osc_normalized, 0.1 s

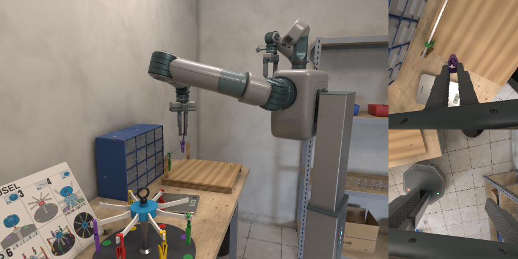R 337 -353 548, 0 0 -100, 0 -100 0, 128. L 558 216 286, 1 0 -100, -55 -83 0, 15. Base. Camera -336 1221 571, 62 -76 -19, -78 -63 0

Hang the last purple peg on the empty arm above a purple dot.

[0.000, 0.000, 0.000, 0.000, 0.000, 0.000, -1.00, -0.096, 0.122, 0.002, 0.002, 0.002, 0.150, 1.00, 0.000, 0.000, 0.000]
